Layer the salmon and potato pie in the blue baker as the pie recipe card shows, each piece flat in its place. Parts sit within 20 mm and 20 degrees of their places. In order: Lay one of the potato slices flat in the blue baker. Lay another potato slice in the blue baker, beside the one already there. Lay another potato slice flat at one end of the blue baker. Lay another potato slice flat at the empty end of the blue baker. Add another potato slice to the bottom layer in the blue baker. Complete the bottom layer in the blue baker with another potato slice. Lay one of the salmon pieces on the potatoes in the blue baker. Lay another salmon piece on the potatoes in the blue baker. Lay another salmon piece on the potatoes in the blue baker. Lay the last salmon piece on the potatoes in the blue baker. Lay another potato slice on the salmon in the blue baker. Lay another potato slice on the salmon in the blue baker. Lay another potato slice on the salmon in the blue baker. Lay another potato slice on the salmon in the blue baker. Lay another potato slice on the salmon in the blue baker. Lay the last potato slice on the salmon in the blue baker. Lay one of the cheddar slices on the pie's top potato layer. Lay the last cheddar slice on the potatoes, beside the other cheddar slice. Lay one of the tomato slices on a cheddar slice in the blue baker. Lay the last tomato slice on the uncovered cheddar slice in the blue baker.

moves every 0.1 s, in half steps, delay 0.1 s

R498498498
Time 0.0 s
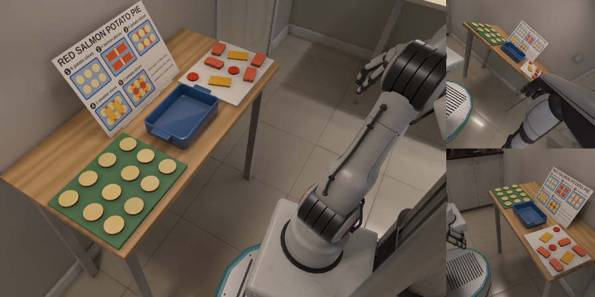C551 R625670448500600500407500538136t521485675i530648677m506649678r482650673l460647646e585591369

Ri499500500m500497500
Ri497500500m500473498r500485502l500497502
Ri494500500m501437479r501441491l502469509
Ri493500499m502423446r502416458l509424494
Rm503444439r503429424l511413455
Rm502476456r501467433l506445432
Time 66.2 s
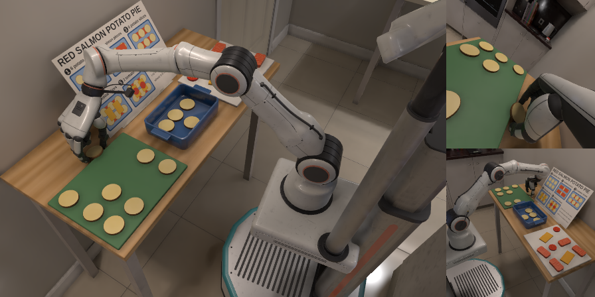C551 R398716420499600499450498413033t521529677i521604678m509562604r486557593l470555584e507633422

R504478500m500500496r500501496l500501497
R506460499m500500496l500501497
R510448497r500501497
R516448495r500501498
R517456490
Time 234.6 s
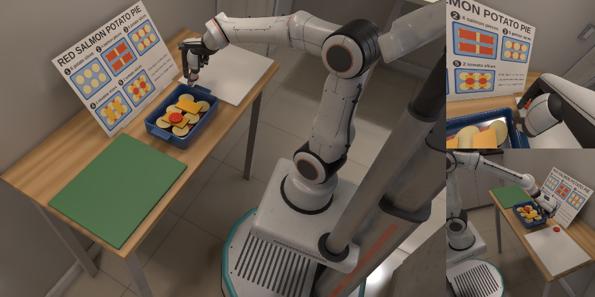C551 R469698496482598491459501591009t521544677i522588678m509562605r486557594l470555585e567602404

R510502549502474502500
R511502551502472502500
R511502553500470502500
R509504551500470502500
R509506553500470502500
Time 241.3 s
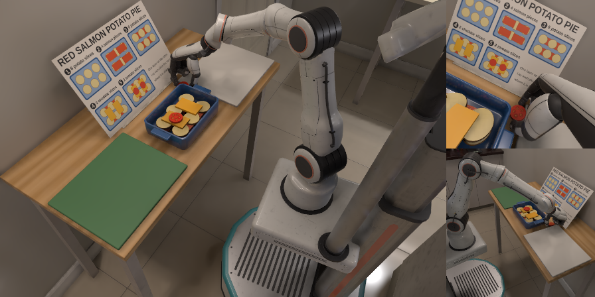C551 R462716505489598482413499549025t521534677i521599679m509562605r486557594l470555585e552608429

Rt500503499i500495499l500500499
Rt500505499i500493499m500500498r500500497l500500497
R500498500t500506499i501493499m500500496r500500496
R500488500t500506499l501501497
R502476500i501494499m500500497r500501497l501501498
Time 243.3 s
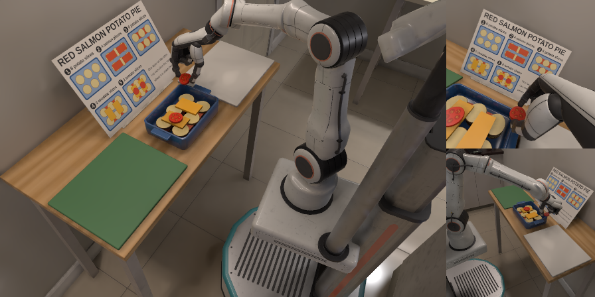C551 R466696491487597481413498549022t521536677i522596679m509562599r486558589l470556580e562603414

R517518398494498501500
R513516423494498501500
R510516451494498501500
R504520478
R501524494
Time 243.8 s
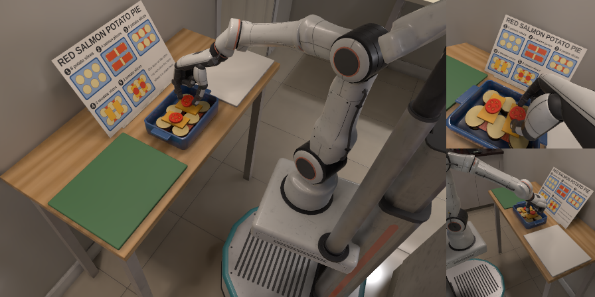C551 R470701470486596477412499548022t521536677i522596679m509562599r486558589l470556580e571602401

R500516500t500502500i500498499m500500501r499500501l500500501
Rt500497500i499503499m499500503r499500503l500500502
Rt500494500i499507500m500499505
R502500500i500507500r500500503l500500502
Rt500496500i500505500m500500503r500500503l500500502
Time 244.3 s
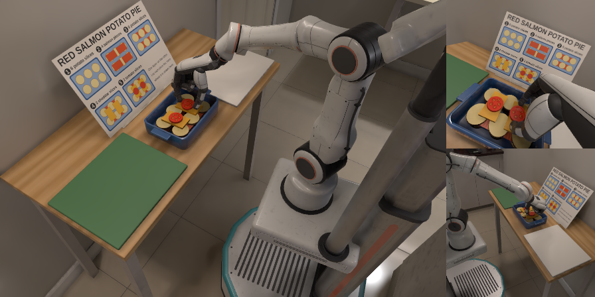C551 R470703470487596476412500547028t521532677i521601678m509561603r486558591l469556582e570602402

hold
Rt500499500i500500499l501499501
Ri500499500l501499501
Rm500500501
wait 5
R500500502
hold
hold
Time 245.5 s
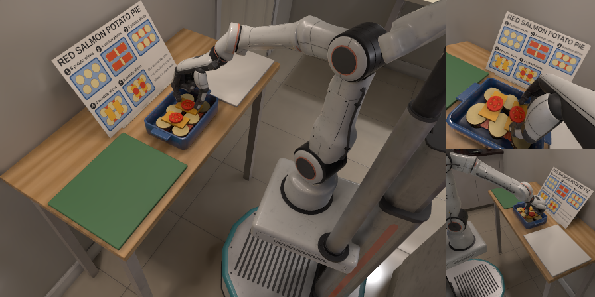C551 R470704470487596476412500547032t521529677i521604678m509561606r486557594l470555584e570602402

hold
R500478500
R502452498502500500500t501498500i500502500
R513420491508500497500t501493500i500507500
R528400479513498493500t500487500i500513500
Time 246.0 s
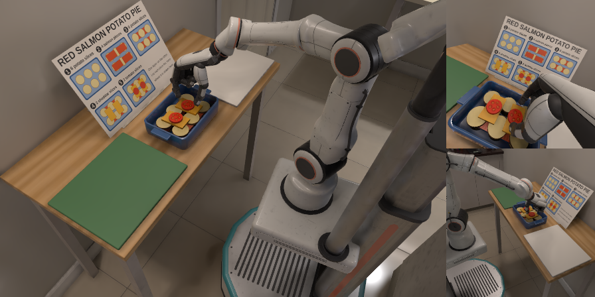C551 R470697470487596477412499548034t521528677i521605678m509561606r486557594l470555584e572602400

R547396466523498486500t500488500i500512500
R558412457529500483500
R553434461525500486500
R538458475517498486500
R519482488507498491500
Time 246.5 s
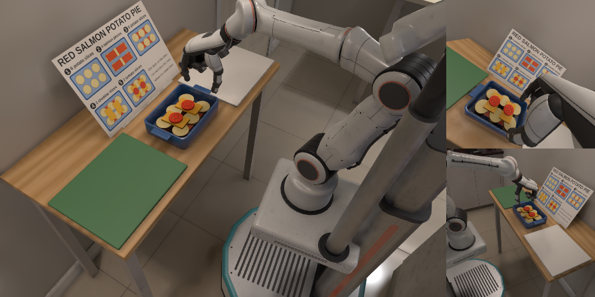C551 R483675462497600498412498548053t522515677i521618678m509562606r486557594l470555584e590606382

hold
hold
R500500500500500498500
hold
hold
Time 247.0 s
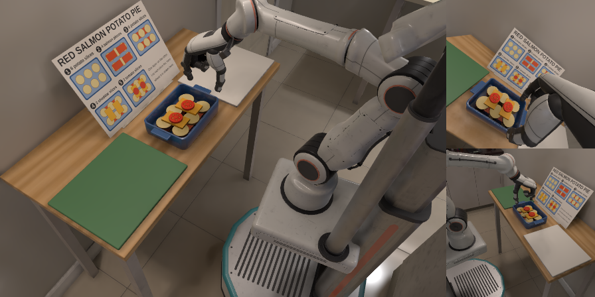C551 R485674461499600501412499547053t522515677i521618678m509562606r486557594l470555584e593607380

hold
hold
hold
hold
hold
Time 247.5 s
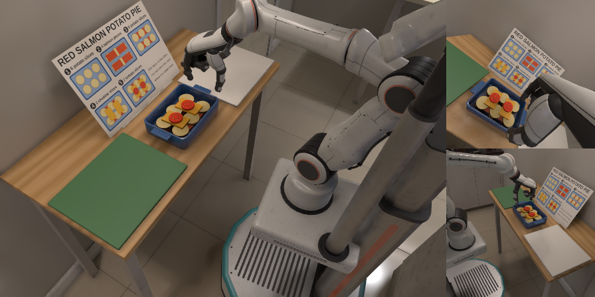C551 R485673461500600501412499547053t522515677i521618678m509562606r486557594l470555584e593607381

hold
hold
hold
hold
hold
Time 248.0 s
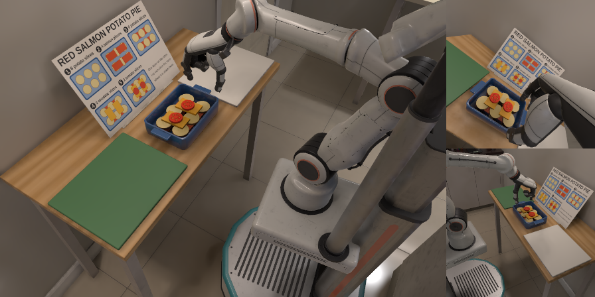C551 R485673461500600501412499547053t522515677i521618678m509562606r486557594l470555584e593606381

done
